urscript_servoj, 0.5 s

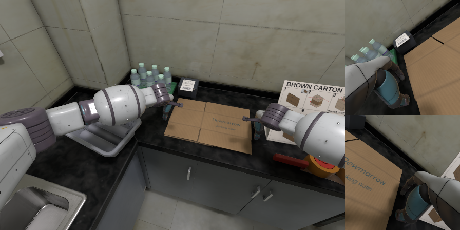R joints 72 56 -79 97 29 -65 71, 738 -371 30, -2 -12 -99, 96 -29 2, 50, tips 22 23 153, 30 93 154, 6 93 154. L joints 77 33 -81 84 32 -61 59, 823 108 32, 2 8 -100, -100 6 -1, 50, tips 21 -23 153, 30 -93 155, 6 -93 155. Torso joints 526. Base. Head 6 46. Camera 162 8 702, 69 7 -72, 10 -100 0
servoj([1.2572, 0.9792, -1.3781, 1.6972, 0.5072, -1.1304, 1.2409]) # right
rq_move(148) # right
set_thumb([0.022, 0.023, 0.153]) # right
set_index([0.030, 0.093, 0.154]) # right
set_middle([0.006, 0.093, 0.154]) # right
servoj([1.3504, 0.5683, -1.4161, 1.4716, 0.5593, -1.0684, 1.0213]) # left
rq_move(148) # left
set_thumb([0.021, -0.023, 0.153]) # left
set_index([0.030, -0.093, 0.155]) # left
set_middle([0.006, -0.093, 0.155]) # left
set_torso([0.526])
set_base([0.000, 0.000, 0.0000])
set_head([0.0986, 0.7991])

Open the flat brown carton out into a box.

servoj([1.2573, 0.9736, -1.4009, 1.6820, 0.4939, -1.1088, 1.2598]) # right
rq_move(149) # right
set_thumb([0.022, 0.022, 0.153]) # right
set_index([0.030, 0.092, 0.155]) # right
set_middle([0.006, 0.094, 0.154]) # right
servoj([1.3356, 0.5606, -1.4162, 1.4535, 0.5427, -1.0508, 1.0247]) # left
rq_move(147) # left
set_index([0.030, -0.094, 0.154]) # left
set_base([0.000, 0.000, -0.0001])
